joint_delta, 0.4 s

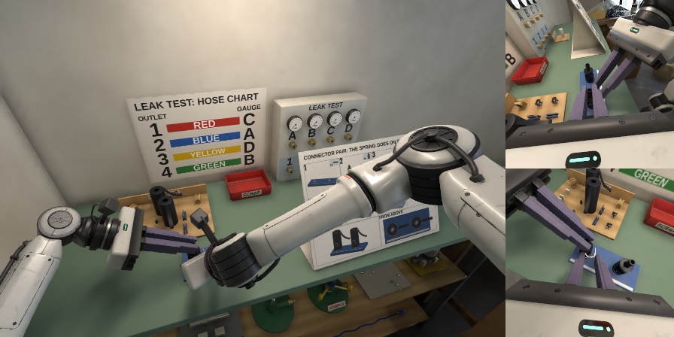R joints 91 17 -118 106 -144 57 -87, 523 15 47, 60 24 -76, 37 -93 0, 24. L joints 36 15 -18 74 79 -85 -70, 544 40 82, 5 -86 -52, -100 -5 -1, 12. Torso joints 385. Base. Camera 156 -20 552, 80 -19 -56, -23 -97 0

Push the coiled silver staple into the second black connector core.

R489486507499489540537494 L500500500500500500500496 B500500500
